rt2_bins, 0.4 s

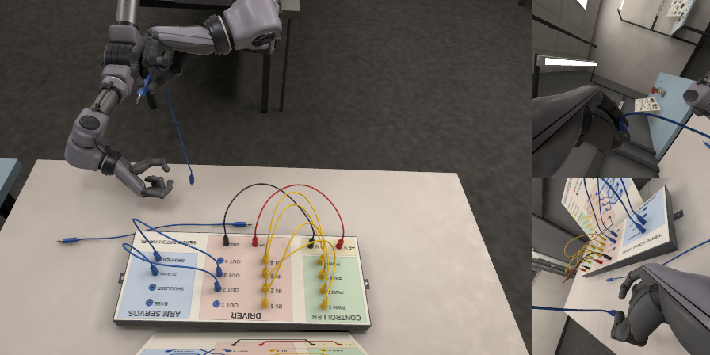R 668 -44 86, -38 91 -15, 84 27 -46, 10, tips 15 29 109, 22 64 109, 5 44 74, -11 40 66, -27 37 59. L 714 -25 419, 52 -52 -68, 15 84 -53, 5, tips 15 -37 124, 21 -58 126, 5 -56 125, -12 -43 55, -28 -40 51. Base. Camera 1241 177 839, -61 2 -79, -1 100 4

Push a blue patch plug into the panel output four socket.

0 132 118 130 128 128 128 227 128 128 128 128 128 128 128 128 128 128 128 128 128 128 128 128 128 110 128 128 128 255 128 128 128 128 128 128 128 128 128 128 128 128 128 128 128 128 128 128
